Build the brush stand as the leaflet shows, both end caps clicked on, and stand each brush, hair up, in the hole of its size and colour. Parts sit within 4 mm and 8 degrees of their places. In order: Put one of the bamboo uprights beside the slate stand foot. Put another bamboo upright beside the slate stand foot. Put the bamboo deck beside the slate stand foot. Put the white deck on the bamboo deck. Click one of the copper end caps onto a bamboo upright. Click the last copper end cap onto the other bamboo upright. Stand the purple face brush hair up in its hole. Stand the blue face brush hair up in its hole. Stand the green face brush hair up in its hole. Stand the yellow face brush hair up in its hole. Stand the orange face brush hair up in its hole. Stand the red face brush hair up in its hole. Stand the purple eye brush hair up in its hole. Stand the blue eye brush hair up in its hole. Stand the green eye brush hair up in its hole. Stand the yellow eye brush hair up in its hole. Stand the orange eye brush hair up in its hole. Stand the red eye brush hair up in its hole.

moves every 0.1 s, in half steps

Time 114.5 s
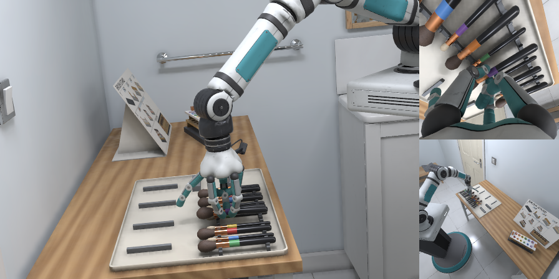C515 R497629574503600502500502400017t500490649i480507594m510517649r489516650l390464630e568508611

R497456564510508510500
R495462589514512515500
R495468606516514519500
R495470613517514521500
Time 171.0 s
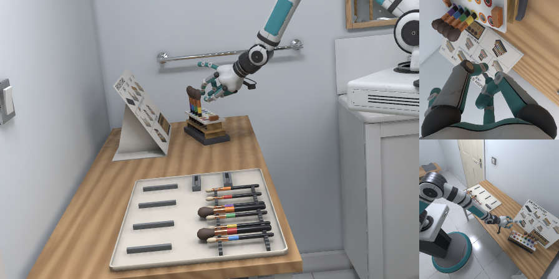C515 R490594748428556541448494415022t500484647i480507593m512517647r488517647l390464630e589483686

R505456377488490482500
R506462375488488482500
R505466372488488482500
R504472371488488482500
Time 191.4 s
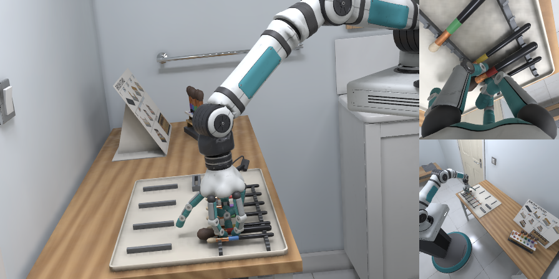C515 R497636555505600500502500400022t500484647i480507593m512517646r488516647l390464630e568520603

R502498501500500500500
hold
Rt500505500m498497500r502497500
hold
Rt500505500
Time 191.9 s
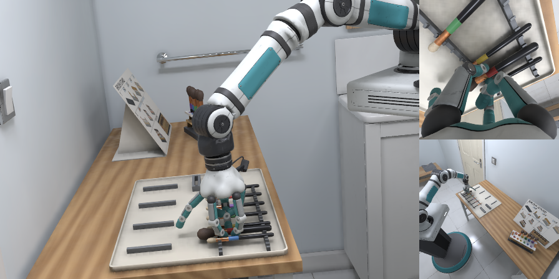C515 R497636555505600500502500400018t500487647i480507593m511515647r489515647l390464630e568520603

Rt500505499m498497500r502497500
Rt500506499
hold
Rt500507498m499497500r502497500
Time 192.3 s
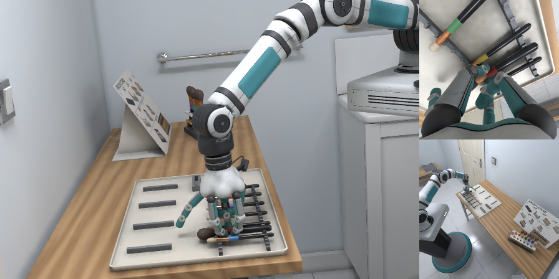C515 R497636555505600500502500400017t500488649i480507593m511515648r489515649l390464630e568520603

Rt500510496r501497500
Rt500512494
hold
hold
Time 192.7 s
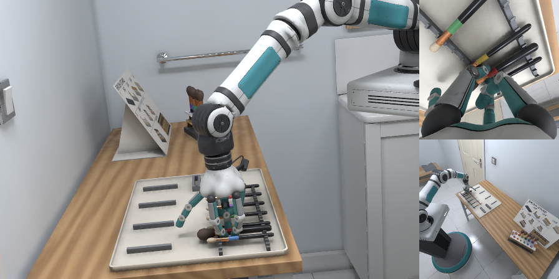C515 R497636555505600500502500400017t500490648i480507593m511517649r490516650l390464630e568520603

hold
R503492499
R502484501
R502470508502502501500
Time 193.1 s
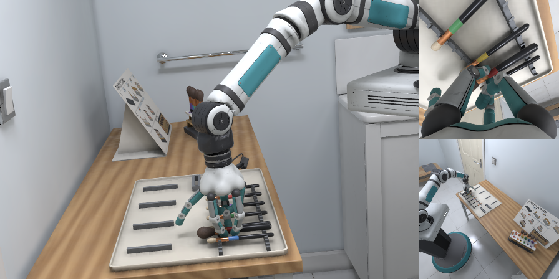C515 R497634555505600500502500400017t500491648i480507593m511518650r490517650l390464630e568519603

R502462521505504503500
R502458543509506508500
R501460566512510511500
R500464592517514514500
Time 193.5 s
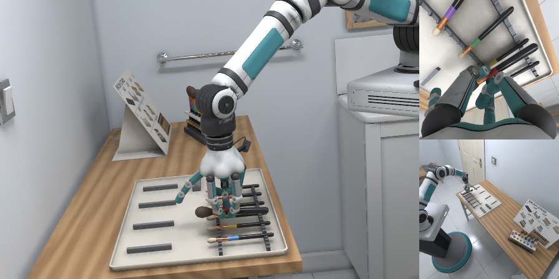C515 R497626566499600507495507400017t500491648i480507593m511518650r490518650l390464630e570509606

R498472608520518516500
R500476616521518519500
R499478618519518518500
R500478619518516520500
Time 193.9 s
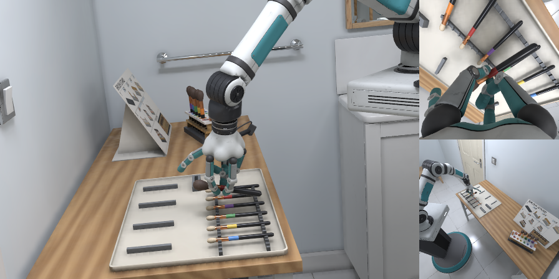C515 R496621588489597520482518403017t500491648i480507593m511518650r490518650l390464630e574497614

R500478619518516520500
R500476619516516519500
R499476618515518517500
R498478620515518517500
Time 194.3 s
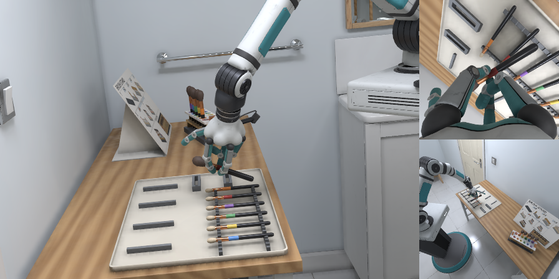C515 R495616617478591534465525410017t500491648i480507593m511518650r490518650l390464630e577488623

R498478620515518517500
R499478618515518517500
R500478619515518517500
R500478619515518517500
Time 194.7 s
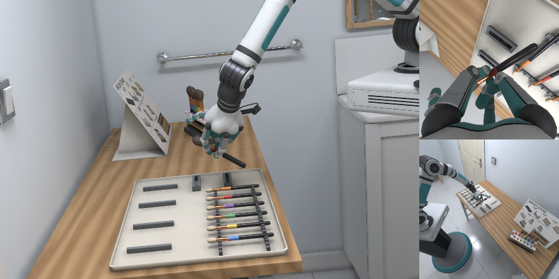C515 R494612644472584546451529418017t500491648i480507593m511518650r490518650l390464630e578484632

R499476618513518516500
R499478618515518517500
R499478618516518519500
R499478618516518519500
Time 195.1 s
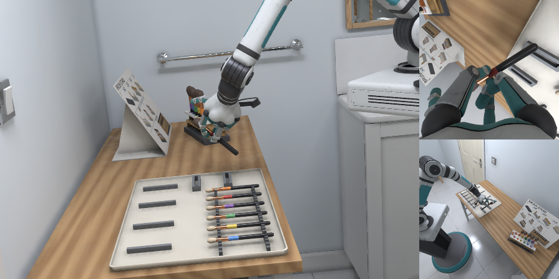C515 R493607669469575558437529428017t500491648i480507593m511518650r490518650l390464630e578482640

R499476618516518519500
R500478616518518520500
R500478616518516520500
R499478618520516521500
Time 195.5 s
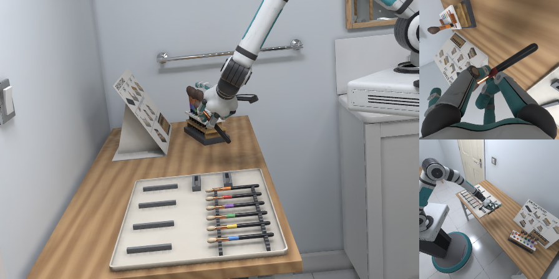C515 R491602695467563570424527440017t500491648i480507593m511518650r490518650l390464630e577483649

R499478618520516521500
R500480616521516522500
R500478616522516525500
R499480618523514526500
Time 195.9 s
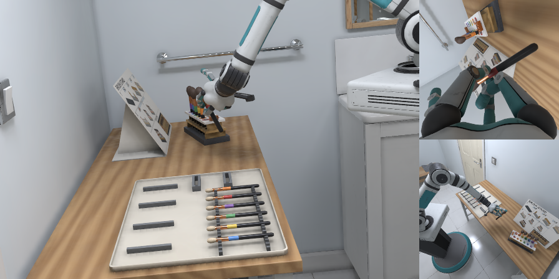C515 R490598721467546582414521454017t500491648i480507593m511518650r490518650l390464630e573487658

R499478618525512527500
R499480618527510528500
R500480616527510528500
R499484614526508530500
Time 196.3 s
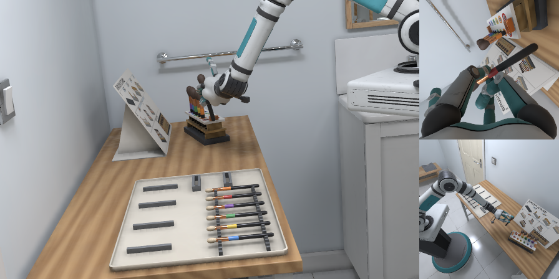C515 R489593747467523591407510464017t500491648i480507593m511518650r490518650l390464630e569495670

R498488605524506529500
R497498593520504524500
R494506576516502516500
R493514556509500508500
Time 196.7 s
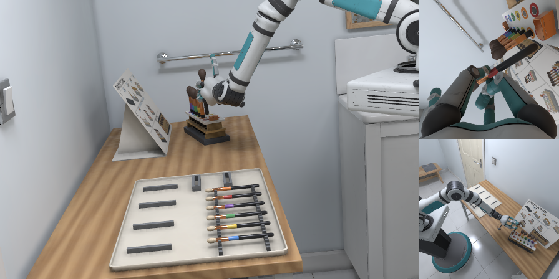C515 R488593766467506594406501467017t500491648i480507593m511518650r490518650l390464630e566507681

R493518539
R494514523502500501500
R497508515
hold
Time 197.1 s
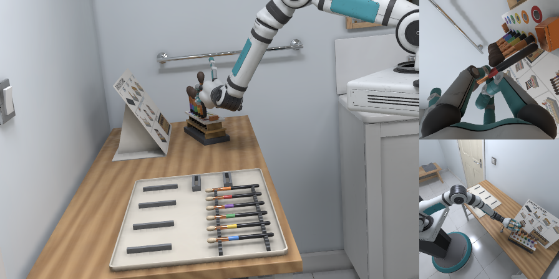C515 R486596771467505594406500467017t500491648i480507593m511518650r490518650l390464630e564513684

hold
R503498499
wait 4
R504498498
hold
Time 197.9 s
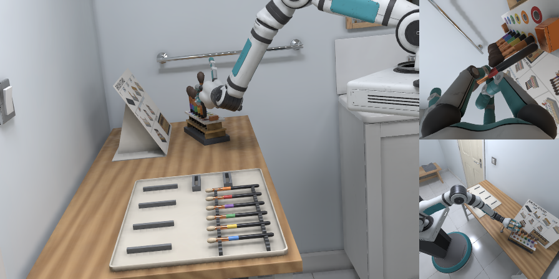C515 R486596770467505594406500467017t500491648i480507593m511518650r490518650l390464630e564513684

hold
R503496499
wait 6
R503502499
R504508501497500501500
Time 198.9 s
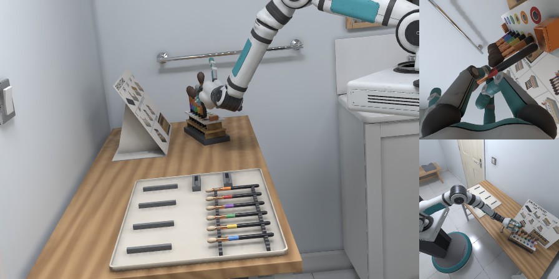C515 R486597770467505594406500467017t500491648i480507593m511518650r490518650l390464630e564513684

R504514501
R504520501
R503530499
R503536499498500499500
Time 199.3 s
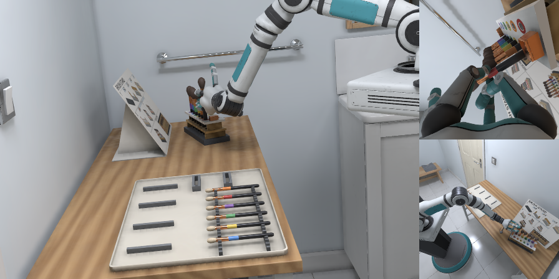C515 R486601770467506594406500467017t500491648i480507593m511518650r490518650l390464630e563516685

R503536499494500498500
R503534499489500498500
R503532499485500494500
R502528501480500494500
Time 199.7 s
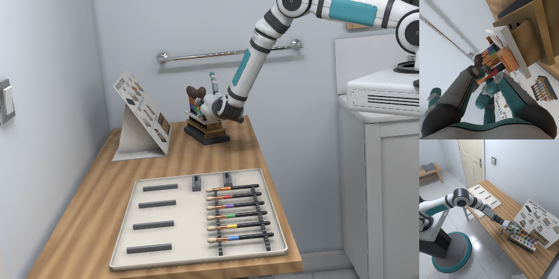C515 R486611770467516593406500467017t500491648i480507593m511518650r490518650l390464630e562519685

R502520501482500495500
R503514499486500495500
R503506499
hold
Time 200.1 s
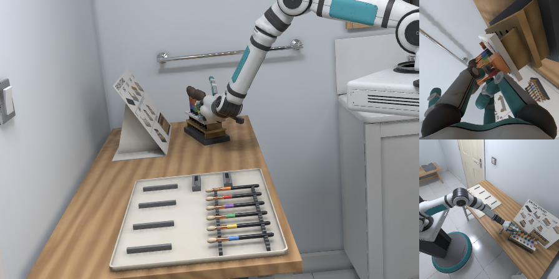C515 R486614770468524592406500467017t500492648i480507593m511518650r490518650l390464630e563518686

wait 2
Rt500496500m505501500r495500500
Rm506500500r494499500
Rt500496500m506499500r494499500
Rt500496500m504501500r496501500
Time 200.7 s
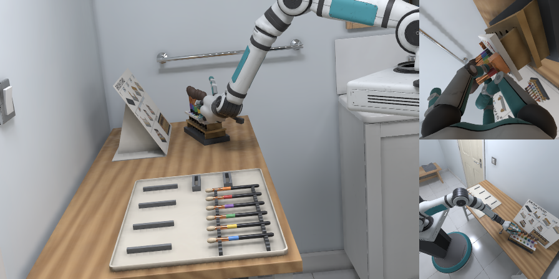C515 R486614770468524592406500467024t500488648i480507593m516518650r484517650l390464630e563518686

Rt500496500m499501499r499503500
Rm497501499r501503500
Rm496500498r503501499
Rt500500499m497499498
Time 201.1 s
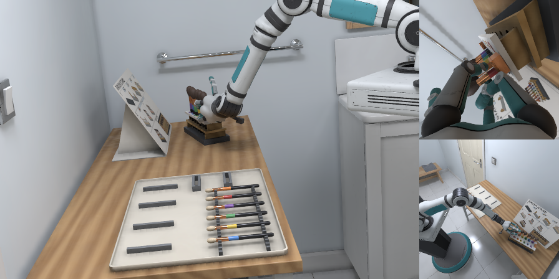C515 R486614770468524592406500467027t500484648i480507593m514519649r485520650l390464630e563518686

Rt500500499m498498498
Rr501499499
Rr501499499
Rr501499499
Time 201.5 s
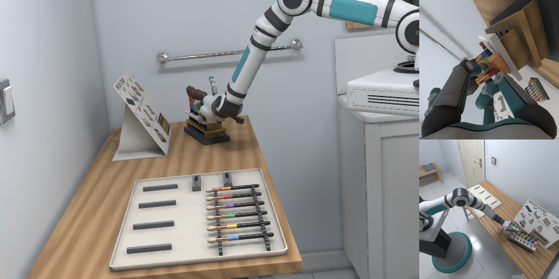C515 R486614770468524592406500467024t500484647i480507593m512517647r486518649l390464630e563518686

Rr501499499
Rr501499499
Rr501499499
Rr501499499
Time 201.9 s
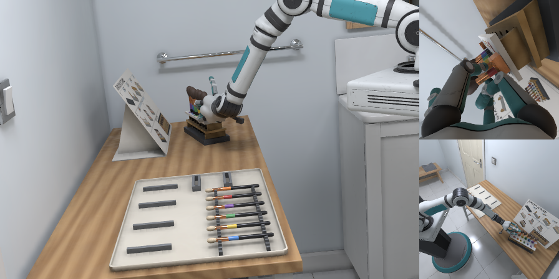C515 R486614770468524592406500467023t500484647i480507593m512517647r488517648l390464630e563518686

hold
hold
R505496493
R509494484
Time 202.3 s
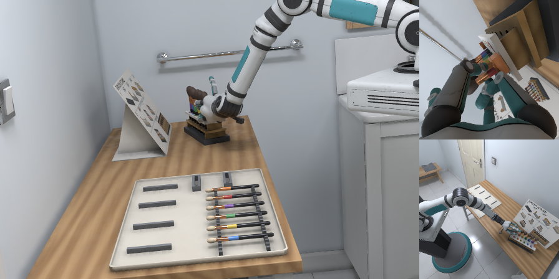C515 R486614770468524592406500467023t500484647i480507593m512517647r488517647l390464630e563518686

R513490467497500498500
R514488451495498494500
R514490427487496486500
R513494407480494479500
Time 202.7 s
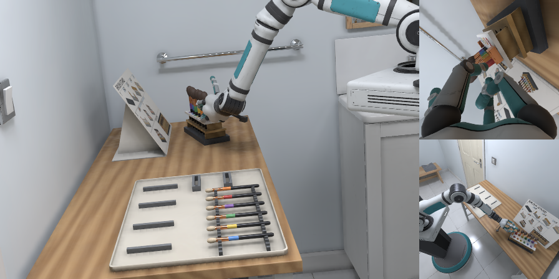C515 R489612759468530590406504465022t500484647i480507593m512517647r488517647l390464630e564510680

R512496391475490473500
R510502380470488470500
R509504375467486467500
R508506372467482470500
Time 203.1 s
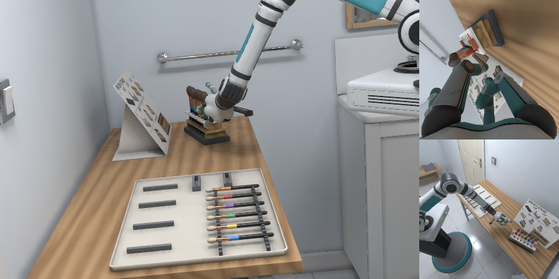C515 R491613734470554579412515455022t500484647i480507593m512517647r488517647l390464630e568497669

R508506372470480472500
R508506372471478475500
R507506371473476476500
R507506371474476477500
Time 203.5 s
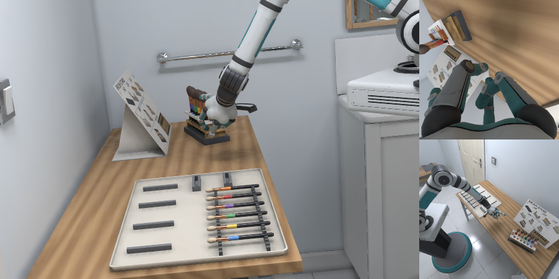C515 R492616706470574561424520438022t500484647i480507593m512517647r488517647l390464630e572488659

R508506372478474480500
R507506371479474481500
R507508371481474482500
R507508371483472483500
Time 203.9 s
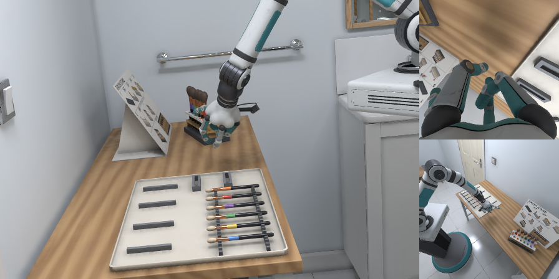C515 R494618678472585544440520423022t500484647i480507593m512517647r488517647l390464630e575484650

R508508372484472481500
R507508371485472483500
R507508371485472483500
R508508369485472483500
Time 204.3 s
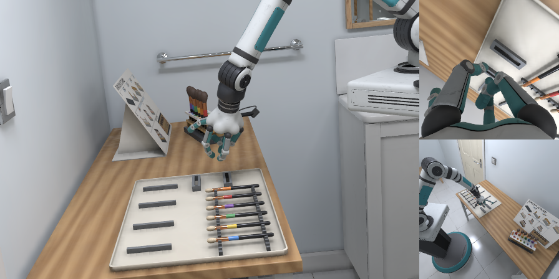C515 R495620651476592530460519410022t500484647i480507593m512517647r488517647l390464630e576484641

R507508371485474483500
R507508371485474480500
R505508370485472480500
R505508372482472480500
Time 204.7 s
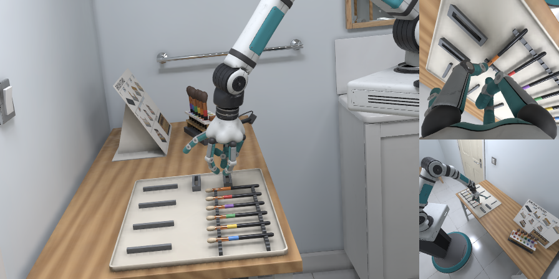C515 R497622622485597517480514403022t500484647i480507593m512517647r488517647l390464630e575487631

R505512380482474480500
R505516391482476480500
R504520413484482484500
R503520439486488488500
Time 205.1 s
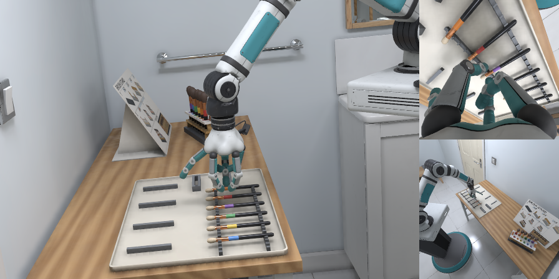C515 R498626599497600504498504400022t500484647i480507593m512517647r488517647l390464630e571494624

R503520468492492494500
R502516487
R502508497498500499500
hold
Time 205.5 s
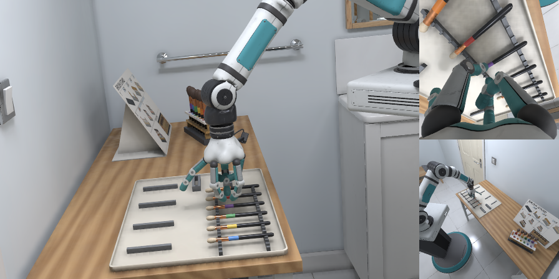C515 R498629594500600500502500400022t500484647i480507593m512517647r488517647l390464630e569498622

hold
hold
Rm498498500r501498500
hold
Rm499498500
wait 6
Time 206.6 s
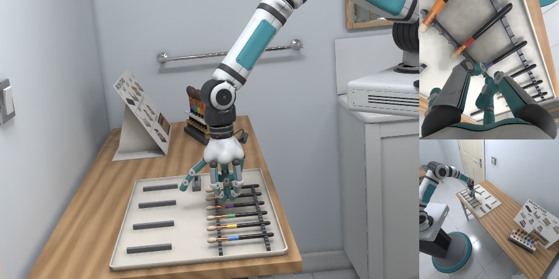C515 R498629594500600500501500400019t500484647i480507593m511515647r489515647l390464630e569498622

R502512501l499500499
R502526501
R502534501
R502530501l499500499
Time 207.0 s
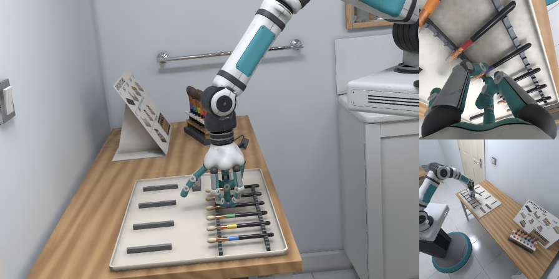C515 R498634594500600500501500400019t500484647i480507593m511515647r489515647l390464631e568501621

R502518501
hold
Rl499500499
hold
Rt500503500m499499500r501499500
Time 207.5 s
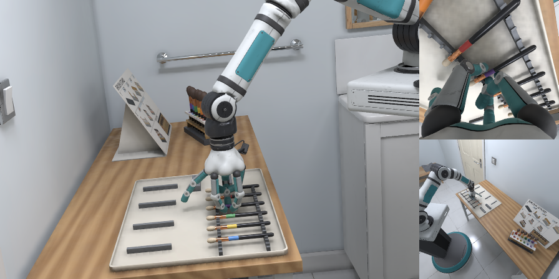C515 R498637595500600500501500400019t500484647i480507593m511515647r489515647l391465631e567503621

hold
Rm499499500r501499500
Rt500503500m499499500r501499500
Rm499499500r501499500
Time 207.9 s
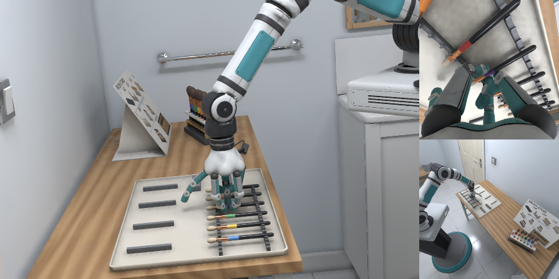C515 R498637595500600500501500400015t500488647i480507593m510513647r490514647l391465631e567503621

Rt500503500m499499500r501499500
Rt500503499m499499500r501499500
R503498499t500503499m499499500r501499500
Rm499499500r501498500
Rt500503499
Rm499498500
hold
Rt500503499
R503496499r501498500
R503490499
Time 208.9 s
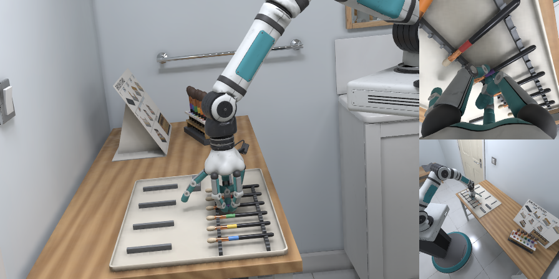C515 R498637595500600500501500400011t500489648i480507593m508512647r491512648l391465631e567503621

R503482502t500503499
R504470508m500498500
R506462519501502503500
R512458540499504504500
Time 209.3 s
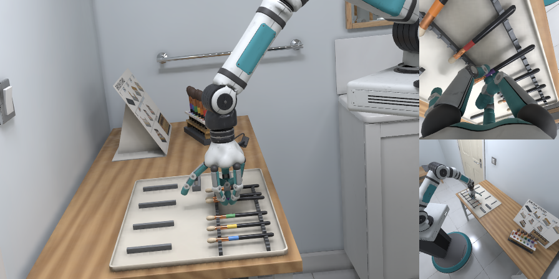C515 R499631596499600500501500400011t500489648i480507593m509512648r492512648l391465631e569498623

R517458563499508504500
R522462588500512507500
R525468605500514510500
R525470612499514512500
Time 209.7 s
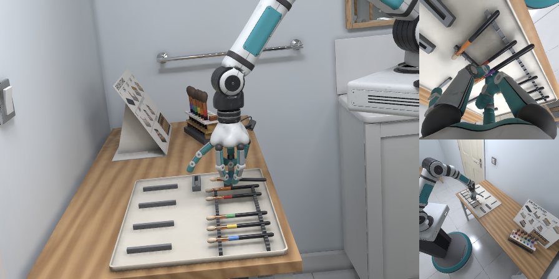C515 R502624614494600500493499400011t500489648i480507593m509512648r492512648l391465631e575487632

R524472614498516513500
R525472615500518514500
R524474614501518516500
R521474614503518517500
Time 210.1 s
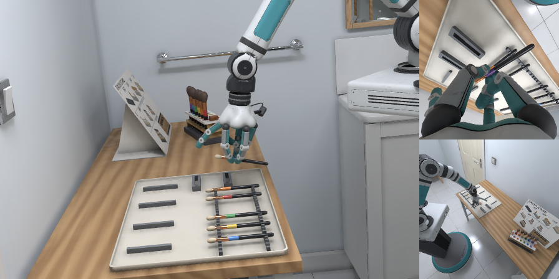C515 R506618638483599500481497402011t500489648i480507593m509512648r492512648l391465631e583478644

R520474616502518518500
R518474615502518518500
R515474615504518519500
R512476613505520521500
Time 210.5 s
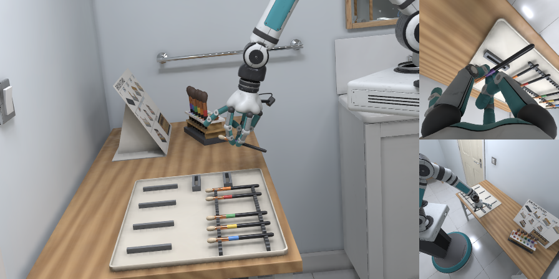C515 R509613660472596503470495405011t500489648i480507593m509512648r492512648l391465631e590472654

R511476614507520522500
R508476615507518522500
R508476615507518522500
R505478615509518523500
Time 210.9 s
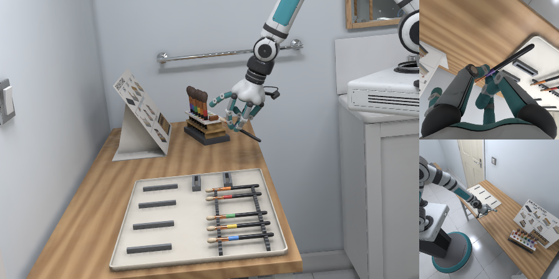C515 R510608688456589513456492410011t500489648i480507593m509512648r492512648l391465631e595470662

R505478615510516521500
R503478619512516521500
R501478622514516522500
R500480624516516523500
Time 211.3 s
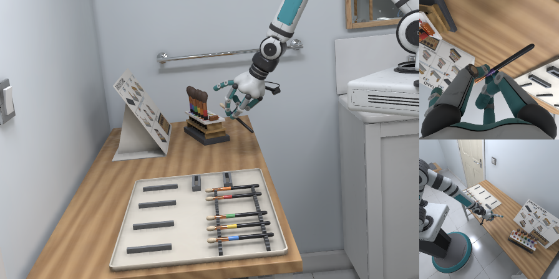C515 R509604712445579526447491415011t500489648i480507593m509512648r492512648l391465631e597471670

R496480621516514523500
R493480619516514523500
R491480618518512522500
R487482617521510522500
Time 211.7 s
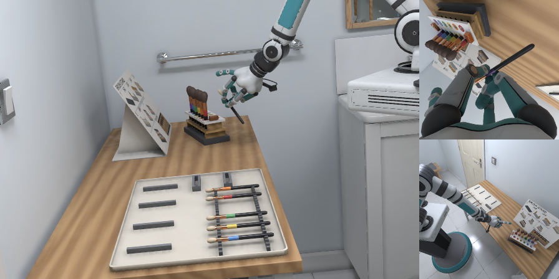C515 R507599739436566540441491420011t500489648i480507593m509512648r492512648l391465631e595475680

R485484616521510522500
R481486616520510524500
R479486615522508525500
R478486613525506524500
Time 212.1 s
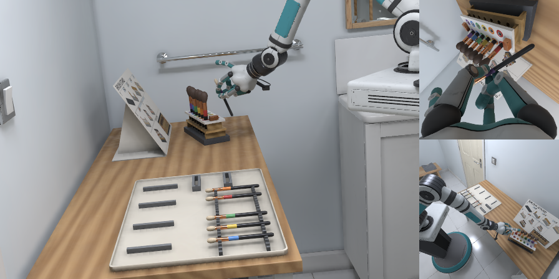C515 R502596764429547553437493422011t500489648i480507593m509512648r492512648l391465631e592484691

R475486614526506523500
R470488613527506524500
R467490611528504527500
R466494605528502527500
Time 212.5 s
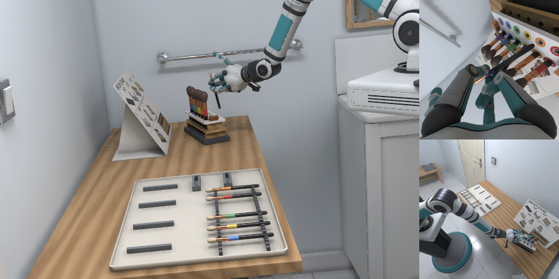C515 R495593789425524562436496423011t500489648i480507593m509512648r492512648l391465631e587499704

R466498598527502524500
R466506581524502519500
R466512564517502514500
R469516544510502510500
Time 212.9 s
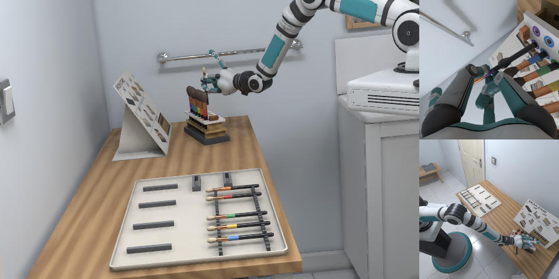C515 R489593805424504564436499424011t500489648i480507593m509512648r492512648l391465631e583519713

R473518528
R480514515
R487508508
R495504504
